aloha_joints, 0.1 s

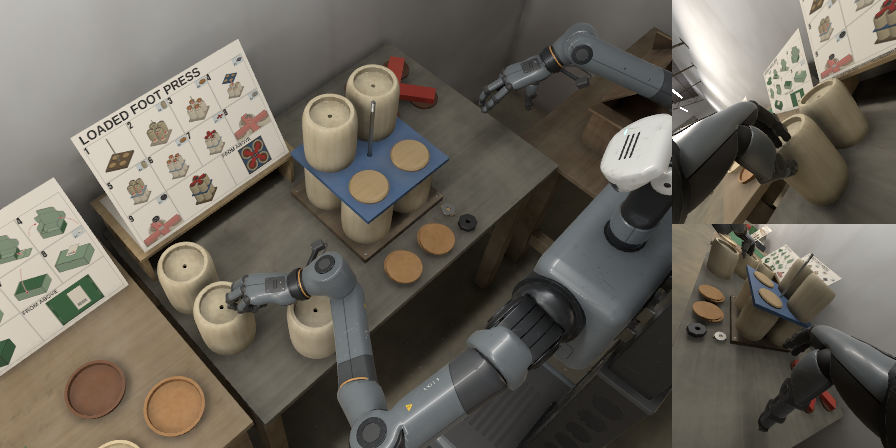R joints -17 76 22 122 106 -61 -34, 468 -342 202, 11 13 -98, 60 78 17, 96, tips 17 -13 122, 29 107 123, 6 107 124, -13 40 66. L joints 11 75 -36 118 0 -84 103, 552 440 142, 30 34 -89, -58 -68 -45, 29, tips 17 -24 124, 26 -70 125, 6 -70 125, -13 -40 67. Torso joints 574. Base. Camera 0 740 1399, 37 -38 -84, -72 -70 0
[0.185, 1.309, -0.630, 2.064, -0.003, -1.462, 1.804, 0.30, 0.017, -0.024, 0.124, 0.026, -0.070, 0.125, 0.006, -0.070, 0.125, -0.013, -0.040, 0.067, -0.293, 1.319, 0.387, 2.134, 1.856, -1.068, -0.600, 1.00, 0.017, -0.013, 0.122, 0.029, 0.107, 0.123, 0.006, 0.107, 0.124, -0.013, 0.040, 0.066, 0.574, 0.000, 0.000, 0.000]

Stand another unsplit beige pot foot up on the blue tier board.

[0.184, 1.302, -0.637, 2.054, -0.013, -1.456, 1.808, 0.31, 0.017, -0.024, 0.124, 0.025, -0.070, 0.125, 0.006, -0.070, 0.124, -0.013, -0.040, 0.067, -0.293, 1.319, 0.387, 2.134, 1.856, -1.068, -0.600, 1.00, 0.017, -0.013, 0.122, 0.029, 0.108, 0.123, 0.006, 0.107, 0.124, -0.013, 0.040, 0.066, 0.574, 0.000, 0.000, 0.000]
